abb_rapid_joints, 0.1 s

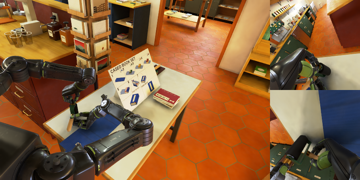R joints 77 34 -101 86 137 -54 94, 426 20 50, -38 92 -1, 1 0 -100, 14, tips 15 30 124, 24 59 125, 6 60 124, -10 43 56, -22 41 51. L joints 102 -3 -109 66 97 -116 163, 490 50 124, -1 5 -100, 16 -99 -5, 2, tips 16 -38 123, 24 -55 125, 6 -54 123, -10 -40 65, -22 -39 59. Torso joints 377. Base. Camera -120 -442 778, 77 18 -61, 28 -96 7
T_ROB_R: MoveAbsJ [77.5,33.8,-100.7,85.9,136.8,-53.5,93.9], vmax, fine, tool0;
T_ROB_R: g_MoveTo 14.3;
T_ROB_R: Set_thumb [15.0,30.1,123.9];
T_ROB_R: Set_index [23.8,58.7,125.1];
T_ROB_R: Set_middle [6.4,60.1,124.4];
T_ROB_R: Set_ring [-9.7,43.1,56.0];
T_ROB_R: Set_little [-21.9,41.4,50.7];
T_ROB_L: MoveAbsJ [101.7,-2.6,-109.2,66.0,97.5,-115.7,162.6], vmax, fine, tool0;
T_ROB_L: g_MoveTo 1.7;
T_ROB_L: Set_thumb [15.6,-38.0,123.3];
T_ROB_L: Set_index [23.6,-55.0,124.7];
T_ROB_L: Set_middle [5.9,-54.4,123.4];
T_ROB_L: Set_ring [-9.7,-40.2,65.3];
T_ROB_L: Set_little [-21.5,-38.9,58.7];
Set_torso [376.9];
Set_base [0.0,0.0,0.0];

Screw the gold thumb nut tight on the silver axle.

T_ROB_R: MoveAbsJ [77.1,33.8,-100.5,85.6,137.1,-53.7,93.4], vmax, fine, tool0;
T_ROB_R: g_MoveTo 0.2;
T_ROB_R: Set_thumb [16.7,60.0,111.1];
T_ROB_R: Set_index [20.9,43.2,118.6];
T_ROB_R: Set_middle [5.5,48.1,117.7];
T_ROB_R: Set_ring [-9.8,43.3,55.9];
T_ROB_R: Set_little [-21.1,40.6,51.5];
T_ROB_L: MoveAbsJ [102.5,-1.3,-110.3,72.5,93.4,-112.1,157.1], vmax, fine, tool0;
T_ROB_L: g_MoveTo 0.0;
T_ROB_L: Set_thumb [15.6,-43.0,121.5];
T_ROB_L: Set_index [22.7,-52.6,123.9];
T_ROB_L: Set_middle [5.9,-52.7,123.6];
T_ROB_L: Set_ring [-9.7,-40.2,63.4];
T_ROB_L: Set_little [-20.9,-38.9,57.0];
Set_base [0.0,-0.1,0.0];
